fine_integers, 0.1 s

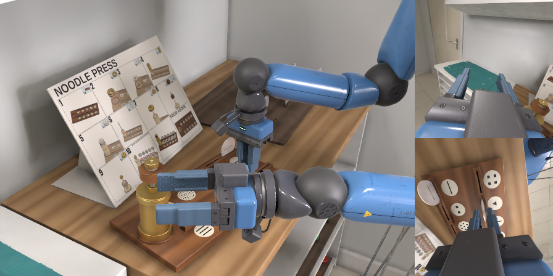R 447 -65 78, -2 -4 -100, -86 50 0, 18. L 533 336 268, 97 25 0, 25 -97 0, 64. Base. Camera 384 842 670, 15 -85 -50, -98 -18 1
44739,-6464,7800,15444,-26892,349,1777,53274,33643,26813,-20851,-2632,-20846,6366,0,0,0

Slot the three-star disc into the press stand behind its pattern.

44849,-6662,10373,15455,-26902,359,1777,53275,33638,26814,-20851,-2631,-20846,6366,-15,0,1
